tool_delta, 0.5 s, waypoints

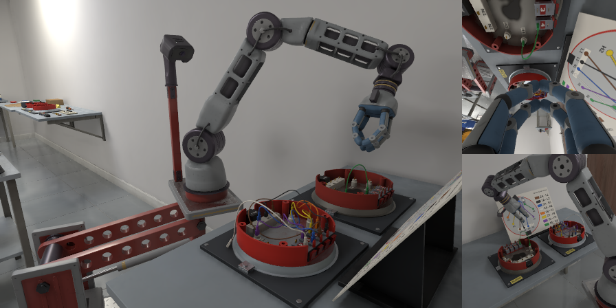R 355 201 793, -41 83 -38, 68 0 -73, 0, tips 18 -5 147, 18 7 147, -18 8 146, -18 -4 147. Base. Camera 414, -1 27 96, 100 2 0

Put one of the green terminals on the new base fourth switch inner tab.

R592514538499481500500t500503498i500493497m500495498r500505498 B500500500
